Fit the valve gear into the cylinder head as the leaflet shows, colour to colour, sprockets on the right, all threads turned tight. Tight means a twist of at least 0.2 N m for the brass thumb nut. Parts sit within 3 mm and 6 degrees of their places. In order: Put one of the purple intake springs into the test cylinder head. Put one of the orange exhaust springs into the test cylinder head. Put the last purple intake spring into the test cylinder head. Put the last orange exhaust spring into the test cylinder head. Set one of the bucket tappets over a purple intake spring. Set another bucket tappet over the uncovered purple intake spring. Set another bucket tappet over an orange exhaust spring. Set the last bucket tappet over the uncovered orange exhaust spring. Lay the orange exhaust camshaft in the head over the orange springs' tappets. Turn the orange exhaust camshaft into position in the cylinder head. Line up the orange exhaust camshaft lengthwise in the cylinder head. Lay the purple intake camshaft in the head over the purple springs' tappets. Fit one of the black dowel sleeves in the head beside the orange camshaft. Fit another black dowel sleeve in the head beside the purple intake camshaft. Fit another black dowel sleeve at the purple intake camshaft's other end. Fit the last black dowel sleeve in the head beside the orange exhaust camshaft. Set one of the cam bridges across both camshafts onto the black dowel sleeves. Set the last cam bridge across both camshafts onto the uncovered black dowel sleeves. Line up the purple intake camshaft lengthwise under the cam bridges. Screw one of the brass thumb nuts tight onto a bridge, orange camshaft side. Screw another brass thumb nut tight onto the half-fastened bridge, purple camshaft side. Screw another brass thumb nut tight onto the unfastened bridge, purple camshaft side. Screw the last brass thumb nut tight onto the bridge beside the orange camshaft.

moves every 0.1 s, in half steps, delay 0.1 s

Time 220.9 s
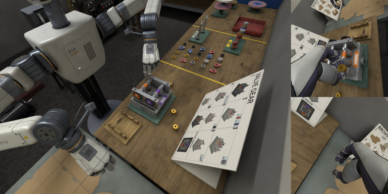C554 R458631277500600500582500443024t515527624i523566626m507567625r491540566l479539559e355588280 L496624381500600500504500600016t516469624i523436625m506439625r491460562l479461556e511569486

L500500500502580499500t501477491m500512495r499500497l500500498
L498500501500592500500t499473489i498516495m499513494r499500497l500500498
L495500503500598500500t498471488i498519494m499513494l500500498
L495500503501592502500t496468485i498521492m499513493r500499498l500499498
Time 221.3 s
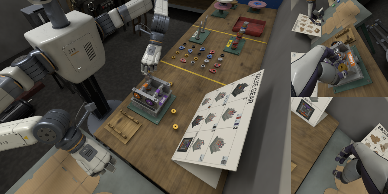C554 R458631277500600500582500443024t515527624i523566626m507567625r491540566l479539559e355588280 L497624380500600500545500589015t521468624i523435625m506441625r490460560l479460554e515576481

L495500504501578502500m500512494
L494498505501554502500t493470486i498522492l500499499
L495498507502526499500t491470486r500499499l500499499
hold
